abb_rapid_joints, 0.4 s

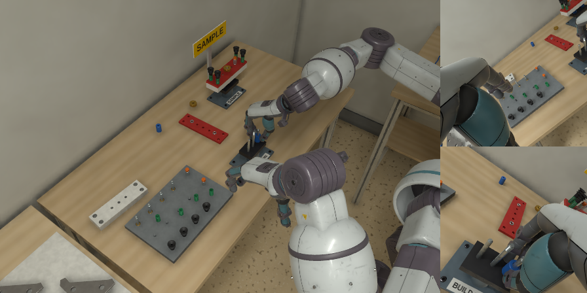R joints 128 9 -82 105 57 -93 84, 678 228 100, 0 1 -100, 99 15 0, 11, tips 22 42 153, 34 73 155, 9 73 154. L joints -38 76 127 119 103 -102 18, 398 561 343, 0 0 -100, -100 0 0, 119, tips 21 14 152, 30 -130 154, 6 -130 154. Torso joints 283. Camera 92 997 1123, 47 -47 -75, -71 -71 0
T_ROB_R: MoveAbsJ [128.3,9.2,-82.4,104.6,57.1,-93.2,83.7], vmax, fine, tool0;
T_ROB_R: g_MoveTo 10.8;
T_ROB_R: Set_thumb [21.6,41.6,152.8];
T_ROB_R: Set_index [33.7,72.9,154.7];
T_ROB_R: Set_middle [9.3,72.9,154.3];
T_ROB_L: MoveAbsJ [-37.7,75.6,126.5,119.4,102.7,-101.7,17.9], vmax, fine, tool0;
T_ROB_L: g_MoveTo 119.0;
T_ROB_L: Set_thumb [21.4,13.5,151.9];
T_ROB_L: Set_index [29.9,-129.6,153.6];
T_ROB_L: Set_middle [5.8,-130.1,154.5];
Set_torso [283.0];

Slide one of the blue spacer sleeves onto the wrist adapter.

T_ROB_R: MoveAbsJ [128.1,9.2,-82.5,104.7,56.9,-93.0,83.8], vmax, fine, tool0;
T_ROB_R: g_MoveTo 0.0;
T_ROB_R: Set_thumb [22.3,47.4,151.5];
T_ROB_R: Set_index [32.8,68.6,153.4];
T_ROB_R: Set_middle [9.2,71.2,153.6];
T_ROB_L: MoveAbsJ [-37.6,75.7,126.6,119.4,102.7,-101.7,17.9], vmax, fine, tool0;
